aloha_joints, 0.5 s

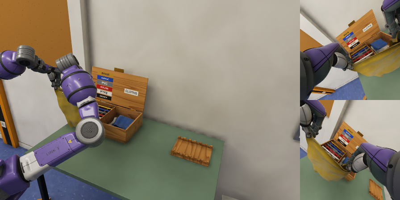R joints 142 40 -63 94 78 -96 41, 561 -144 338, 10 2 -99, 98 19 11, 0, tips 16 39 125, 21 53 126, 4 50 125, -13 48 122. L joints 145 21 -68 89 70 -103 62, 559 28 333, 10 0 -100, -100 -1 -10, 0, tips 14 -42 126, 21 -52 126, 3 -49 126, -13 -48 122. Torso joints 329. Base. Camera -154 -777 787, 83 33 -46, 40 -91 6
[2.539, 0.362, -1.189, 1.545, 1.222, -1.806, 1.080, 0.00, 0.014, -0.042, 0.126, 0.021, -0.052, 0.126, 0.003, -0.049, 0.126, -0.013, -0.048, 0.122, 2.482, 0.699, -1.102, 1.634, 1.359, -1.680, 0.708, 0.00, 0.016, 0.039, 0.125, 0.021, 0.053, 0.126, 0.004, 0.050, 0.125, -0.013, 0.048, 0.122, 0.329, 0.000, 0.000, 0.000]

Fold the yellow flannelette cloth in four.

[2.537, 0.366, -1.189, 1.549, 1.220, -1.806, 1.082, 0.00, 0.017, -0.059, 0.120, 0.020, -0.041, 0.121, 0.004, -0.044, 0.123, -0.013, -0.048, 0.122, 2.481, 0.698, -1.102, 1.635, 1.360, -1.681, 0.705, 0.00, 0.016, 0.051, 0.120, 0.020, 0.044, 0.123, 0.005, 0.046, 0.123, -0.013, 0.048, 0.122, 0.329, 0.000, 0.000, 0.000]
